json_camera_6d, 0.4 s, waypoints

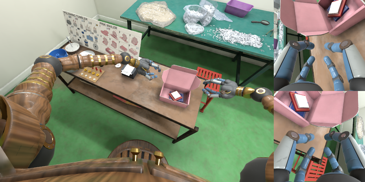R 511 -35 865, -55 -20 81, 59 -78 21, 50, tips 0 -35 179, 35 0 179, 0 34 179, -35 0 179. L 147 -150 936, 80 23 55, -6 95 -31, 50, tips 0 35 179, 35 0 179, 0 -35 178, -35 0 179. Base. Camera 856, 0 -52 -85
{"right": {"position": [0.511, -0.035, 0.865], "rotation": [-0.594, -0.590, -0.546, 0.586, -0.783, 0.209], "gripper": 0.050, "thumb": [0.000, -0.035, 0.179], "index": [0.035, 0.000, 0.179], "middle": [0.000, 0.034, 0.179], "ring": [-0.035, 0.000, 0.179]}, "left": {"position": [0.147, -0.150, 0.936], "rotation": [0.595, -0.218, -0.774, -0.058, 0.948, -0.312], "gripper": 0.050, "thumb": [0.000, 0.035, 0.179], "index": [0.035, 0.000, 0.179], "middle": [0.000, -0.035, 0.178], "ring": [-0.035, 0.000, 0.179]}, "base": [0.000, 0.000, 0.000]}

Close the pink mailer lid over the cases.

{"right": {"position": [0.505, -0.030, 0.864], "rotation": [-0.625, -0.652, -0.429, 0.658, -0.736, 0.161], "gripper": 0.050, "thumb": [0.000, -0.035, 0.179], "index": [0.035, 0.000, 0.179], "middle": [0.000, 0.034, 0.179], "ring": [-0.035, 0.000, 0.179]}, "left": {"position": [0.146, -0.142, 0.932], "rotation": [0.691, -0.239, -0.682, 0.036, 0.954, -0.297], "gripper": 0.050, "thumb": [0.000, 0.035, 0.179], "index": [0.035, 0.000, 0.179], "middle": [0.000, -0.035, 0.179], "ring": [-0.035, 0.000, 0.179]}, "base": [0.000, 0.000, 0.000]}
